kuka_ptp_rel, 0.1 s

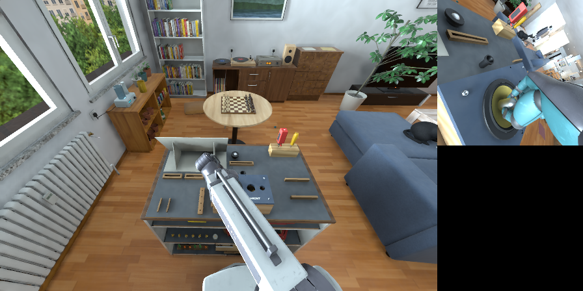R joints -29 84 26 -37 -101 89, 498 123 150, -24 -11 -97, 38 -92 1, 0, tips 15 34 121, 15 66 122, 7 33 70, -8 29 64, -17 31 57. Torso joints 694. Base. Camera 34 174 879, 73 2 -69, 2 -100 0

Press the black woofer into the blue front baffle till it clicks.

PTP_REL {A1 -0.02, A2 0.44, A3 -0.6, A4 -0.06, A5 -0.35, A6 -0.25}
GRIP(0.3)
